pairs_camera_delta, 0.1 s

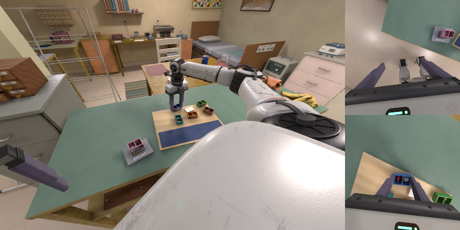R 26 -49 734, 0 73 68, 83 -38 41, 57. L -280 181 203, 0 73 68, 66 -51 54, 128. Base. Head -48 43. Camera 496, 0 -73 -68

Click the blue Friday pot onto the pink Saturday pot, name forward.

R: position x=-1 y=-2 z=-4 rotation rx=+0.1 ry=+0.0 rz=+0.0 grip=-9 | L: position x=+0 y=+0 z=+0 | base forward=+0 left=+0 turn_left=+0.0 | head pan=+0.1 tilt=+0.0
